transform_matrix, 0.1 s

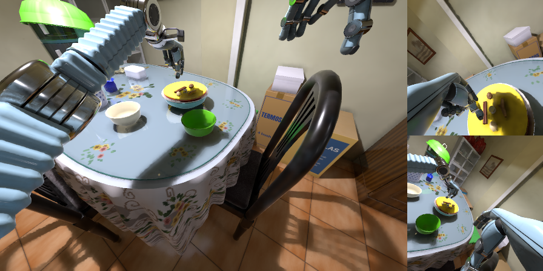R 502 -250 305, 0 0 -100, 100 0 0, 108, tips 16 23 126, 25 155 127, 7 155 127, -11 156 122, -28 156 103. L 859 -24 149, -1 0 -100, -93 38 1, 10, tips 17 -64 127, 16 -111 127, 7 -69 81, -9 -63 69, -21 -60 61. Camera 257 -15 335, 73 -13 -67, -18 -98 0
right matrix: 0.000 1.000 -0.001 0.502 1.000 0.000 -0.002 -0.250 -0.002 -0.001 -1.000 0.305; gripper: 0.108; thumb: 0.016 0.023 0.126; index: 0.025 0.155 0.127; middle: 0.007 0.155 0.127; ring: -0.011 0.156 0.122; little: -0.028 0.156 0.103
left matrix: -0.376 -0.926 -0.013 0.859 -0.927 0.376 0.002 -0.024 0.003 0.013 -1.000 0.149; gripper: 0.010; thumb: 0.017 -0.064 0.127; index: 0.016 -0.111 0.127; middle: 0.007 -0.069 0.081; ring: -0.009 -0.063 0.069; little: -0.021 -0.060 0.061

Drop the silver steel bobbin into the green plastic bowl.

right matrix: -0.001 1.000 -0.001 0.502 1.000 0.001 0.000 -0.249 0.000 -0.001 -1.000 0.305
left matrix: -0.373 -0.928 0.001 0.873 -0.928 0.373 -0.001 -0.035 0.000 -0.002 -1.000 0.134; gripper: 0.009; thumb: 0.016 -0.065 0.127; index: 0.016 -0.110 0.127; middle: 0.007 -0.068 0.081; ring: -0.010 -0.063 0.071; little: -0.020 -0.060 0.063
